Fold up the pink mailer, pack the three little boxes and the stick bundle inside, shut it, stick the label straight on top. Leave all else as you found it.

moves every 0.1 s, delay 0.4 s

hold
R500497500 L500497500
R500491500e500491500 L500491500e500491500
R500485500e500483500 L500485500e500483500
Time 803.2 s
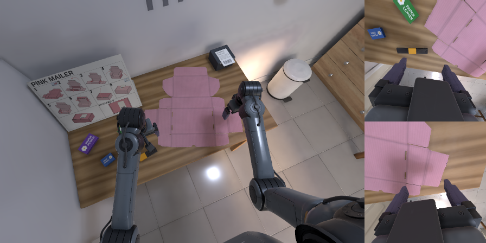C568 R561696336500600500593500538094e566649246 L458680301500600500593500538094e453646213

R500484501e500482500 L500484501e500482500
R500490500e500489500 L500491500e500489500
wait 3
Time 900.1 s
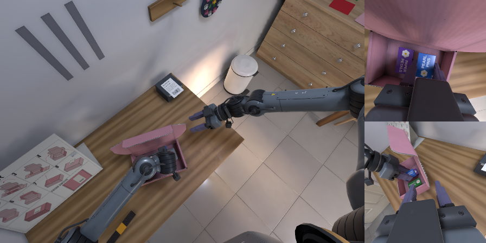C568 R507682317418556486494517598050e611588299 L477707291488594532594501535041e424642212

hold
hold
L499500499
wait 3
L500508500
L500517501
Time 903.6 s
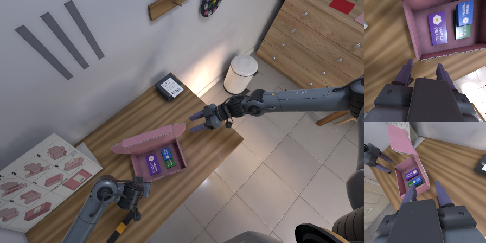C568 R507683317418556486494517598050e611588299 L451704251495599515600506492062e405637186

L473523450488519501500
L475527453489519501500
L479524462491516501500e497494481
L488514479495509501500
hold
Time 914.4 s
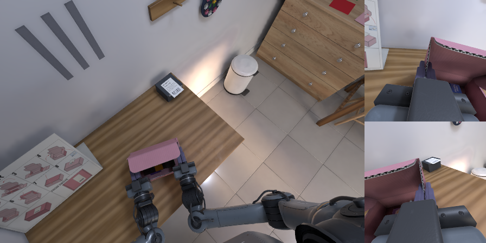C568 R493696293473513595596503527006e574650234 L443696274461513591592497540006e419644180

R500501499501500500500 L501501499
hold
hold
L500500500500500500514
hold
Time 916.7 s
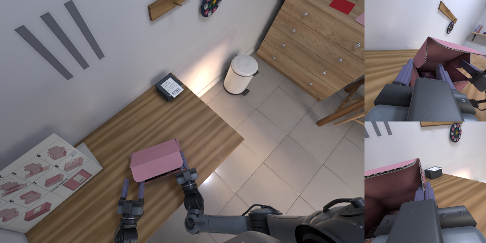C568 R494700289472493596596504528006e562650223 L445698259521500598597486480060e401631163

L489481503490530506500
L487474507490526511500
L487470508491524515500e473452525
L488470508491524517500e480457526
L488473509490524520500
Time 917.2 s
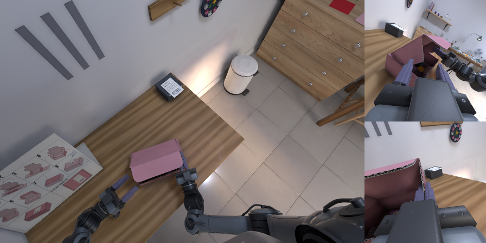C568 R494700289472493596596504529006e562650223 L443696258574508566566470430060e384617175

L490478510489523523500
L495489510487521526500
L504500511485519529500
L518505515483518534500
L527505519483516537500e533484587
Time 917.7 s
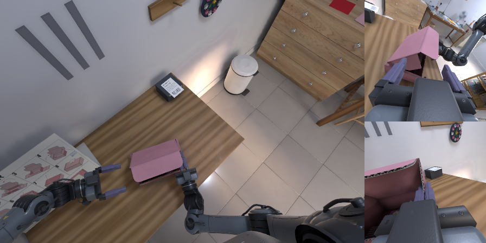C568 R494700289472493596596504529006e562650223 L437681261588540524538470412094e371593190

L532503520486513535500
L532502520488511531500
L533501518491508525500
L532501516494506518500e559489553
L527509508496503511500e547494536
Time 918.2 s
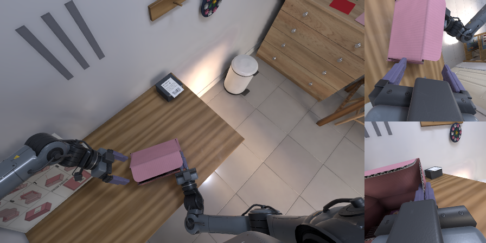C568 R494700289472493596596504529006e562650223 L445680269548585477526461412094e383582233

L521519500499501505492e528506517
L513521495503500502500e509512503
R499500499500500500514 L505515496507500502500
L501508497506500502500
hold
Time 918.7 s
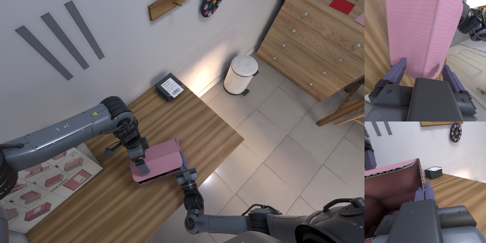C568 R494700289472493596596504529006e562650223 L460682276515591462530459414094e407579256

hold
hold
hold
R501500499
R506501490500498499500e511499492
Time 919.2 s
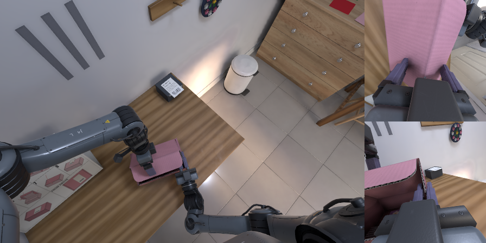C568 R494700289472493596596504529020e562650223 L463689274511594468532466411086e409583256

R512501478501495497510e524498484
R520499472501496497500e530496479
R526496476e531494476 L501501499500500500494
R542494490e543490477 L501504499504500501500
R559494506e554485479 L501507497508500502486
R547496510e540487486 L502511497513500505500
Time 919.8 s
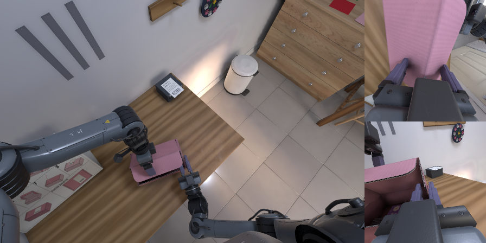C568 R499700281467493594594501533020e570649217 L463689274512594468532466412086e409583256

R518498505e515494495 L501512498518500507476
L498512499520500507500
L498512499520500507490
L500512500520500507500
R501500500 L501511500519500507495
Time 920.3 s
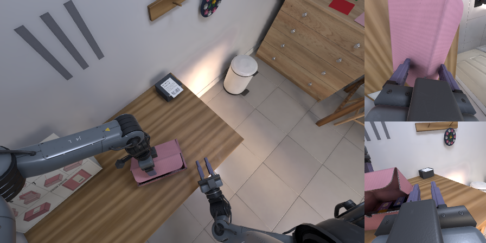C568 R519697281467493594594500533030e589644208 L464692274505599487533486407063e406584254

L501510500517500506500
L501510498513500504500
L500507498508500503500
L500504500
hold
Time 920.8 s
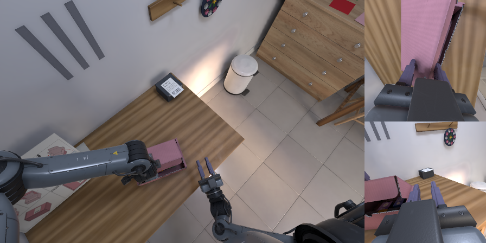C568 R519698281467493594594501533030e589644208 L464698273492597522533523408050e406589253

hold
R505499513498500483500 L499506500504500501500e504503501
R509498526495500468500 L498510499508499503500e506510500
R511498534495498464500 L501512498509499503500e504518495
R507500534496496465500 L501512497509500504500e502523491
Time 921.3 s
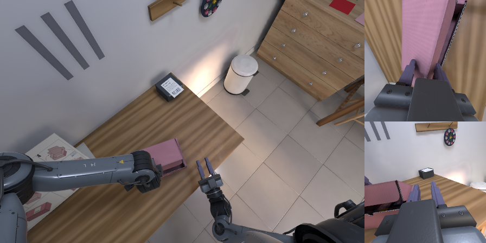C568 R519698281467493594594501533030e589644208 L464700273490595529532531410050e408591253

R504501535499495467500 L500512496509500504500e504521493
R503501538501494469500 L500512495505500502503e504514495
R500501540503492471500 L500509495494500498500e492507491
R497500543505489473500 L501506494483500494511e485501489
R494502547507483473500 L501507493477500492500
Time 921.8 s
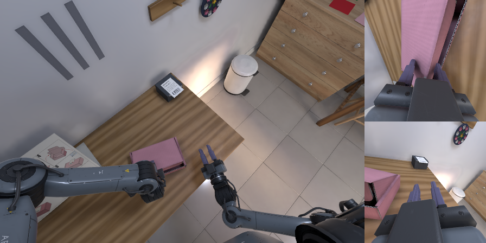C568 R523697298467520592576447538030e605641224 L464705271484588545530547417051e410600251

R493504551510478472500 L502509492475500491514
R490507554511473472500 L503509494480500492500
R486510555511470473500 L502508494486500495500
R486510556509473477500 L502509495
R485512554507478482500 L501509498497500499500
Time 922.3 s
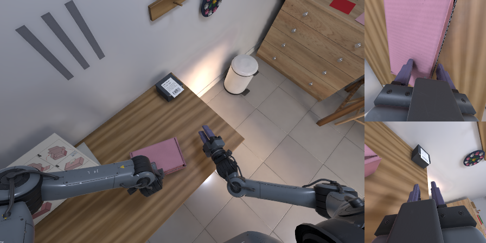C568 R521698323457529586526413542030e610637246 L465709268494598518534519408069e406601247

R481513550504486490500 L500508498
R475514546501493496500 L500505499
R466517540 L500503499
R463517534 L500501499
R475511519 L500491499
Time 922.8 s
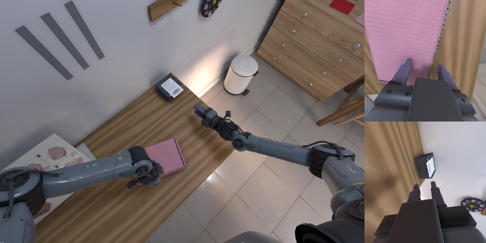C568 R514704351437536568476407527030e607630268 L466713266498600505534505406069e406602247

L499480499499499499460e493487502
R502501499 L498478502499495498460
L494482504499492497460
L488485505498487495500
L484486507498481492460
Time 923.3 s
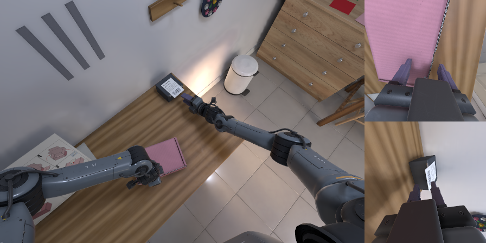C568 R499711368434537566474407526030e582634279 L466711266498600505534505406069e406602247

L481487509497474489460
L477489511496469488470e470494471
L473491514495464485500e470495466
L470492517495459483500e470498459
L464494519495454482500e473502454
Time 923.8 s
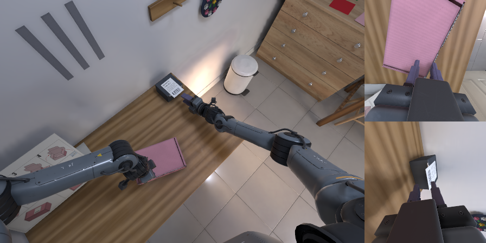C568 R499711368435537566474407526030e582634279 L460701269508600503557498418023e397596242

L464496519495454482500e479503458
L476498512497471488500
hold
L501500501500499499500
hold
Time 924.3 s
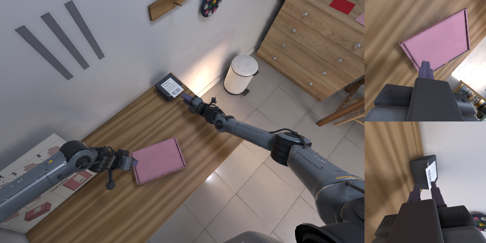C568 R499711368435537566474407526030e582634279 L441696279536593512593465489000e379595218

hold
hold
hold
hold
L501500501
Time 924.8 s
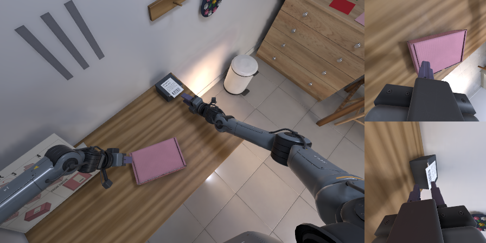C568 R499711368435537566474407526030e582634279 L439696280539591514592461498000e378595216

hold
hold
hold
R491503510500501500496
R482505519
R478502520
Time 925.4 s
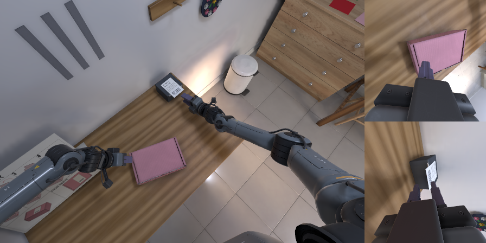C568 R499711368435537566474407526030e582634279 L440696280539591514592461497000e378595216

R484501516 L499500500
R492501510
R495500505499500500474
hold
hold
